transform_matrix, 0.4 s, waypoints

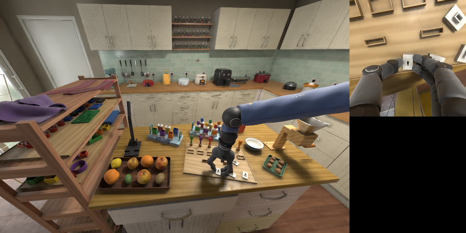R 557 -307 31, 1 -1 -100, -45 -89 1, 22, tips 0 -22 177, 15 22 179, -15 23 178. Base. Head -5 30. Camera 145 -15 640, 86 -8 -50, -9 -100 0
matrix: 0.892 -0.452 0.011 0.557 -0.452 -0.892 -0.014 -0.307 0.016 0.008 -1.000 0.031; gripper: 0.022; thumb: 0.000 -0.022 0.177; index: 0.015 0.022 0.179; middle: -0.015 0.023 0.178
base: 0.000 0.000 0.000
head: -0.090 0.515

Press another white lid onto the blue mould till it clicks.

matrix: 0.884 -0.467 0.008 0.563 -0.467 -0.884 -0.015 -0.303 0.014 0.009 -1.000 0.060; gripper: 0.006; thumb: 0.000 -0.014 0.175; index: 0.015 0.016 0.177; middle: -0.015 0.018 0.177
head: -0.088 0.515
